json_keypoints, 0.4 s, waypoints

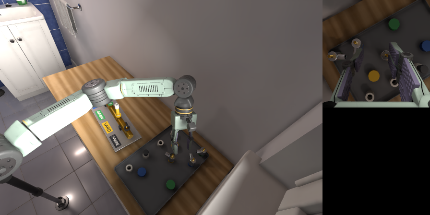R 751 -278 125, -21 -42 -88, -90 43 1, 48. Base. Camera 460 -422 688, 46 47 -75, 78 -62 10
{"arm": {"points": [776.0, -228.4, 231.3, 781.8, -293.1, 124.8, 720.4, -263.8, 125.4]}, "base": [0.0, 0.0, 0.000]}

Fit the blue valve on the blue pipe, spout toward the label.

{"arm": {"points": [820.6, -289.0, 211.8, 816.0, -352.6, 104.6, 761.2, -312.3, 104.6]}, "base": [-0.2, 0.1, 0.000]}
